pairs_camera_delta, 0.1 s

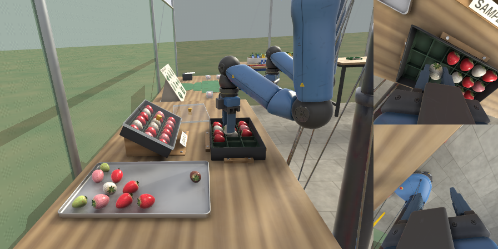R 448 -145 1324, 6 94 33, 55 -31 78, 71. L 157 12 935, 4 95 32, -21 -31 93, 32. Base. Camera 421, -5 -94 -34

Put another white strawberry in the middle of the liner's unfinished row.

R: position x=+0 y=+0 z=+0 | L: position x=+20 y=-5 z=+34 rotation rx=+1.0 ry=+11.9 rz=+3.6 grip=-2 | base forward=+0 left=+0 turn_left=+0.0
